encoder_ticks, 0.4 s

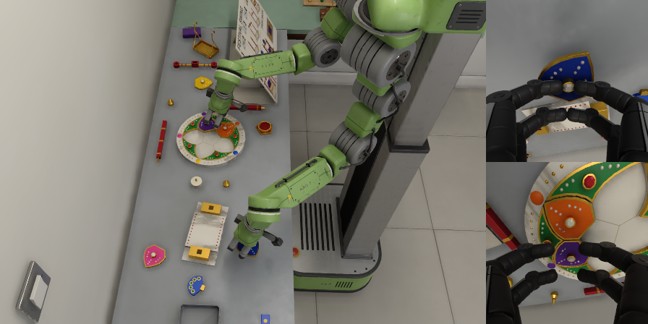R joints -21 -12 27 79 137 103 98, 461 -101 60, 21 -12 -97, 34 94 -4, 26, tips 18 -21 131, 18 21 131, -18 20 130, -18 -20 130. L joints 41 -23 29 90 48 -109 -123, 353 364 62, 21 -10 -97, 45 89 0, 10, tips 18 14 131, 18 -12 130, -18 -7 129, -18 8 129. Torso joints 828. Base. Camera 331 933 1269, 2 -58 -82, -100 -4 0
1810,1911,2360,2946,3609,3222,3166,26,18,-21,131,18,21,131,-18,20,130,-18,-20,130,2517,1781,2374,3069,2589,812,652,10,18,14,131,18,-12,130,-18,-7,129,-18,8,129,828,0,0,2048

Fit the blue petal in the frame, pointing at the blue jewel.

1890,1913,2390,2936,3738,3175,2696,25,18,-21,130,18,21,131,-18,20,130,-18,-20,130,2284,1698,2401,3133,2525,876,899,0,18,8,128,18,-3,126,-18,-2,127,-18,3,126,828,0,0,2048
